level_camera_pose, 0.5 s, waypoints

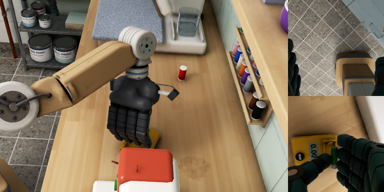R 31 706 562, 5 94 -34, -44 -28 -85, 9, tips 0 -22 180, 43 13 183, 14 13 183, -14 13 183, -43 13 183. L -395 722 1296, 0 100 0, 70 0 -71, 156, tips 0 97 180, 43 -93 183, 14 -93 183, -14 -93 183, -43 -93 183. Camera 782, 5 70 71, 100 -8 0
R508676390505594466456472415009t500500500i500500500m500500500r500500500l500500500 L401681574500600500570500429156t500500500i500500500m500500500r500500500l500500500

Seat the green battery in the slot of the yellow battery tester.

R508677391506594466456472415000t500504498i500498499m500499500r500499500l500498499
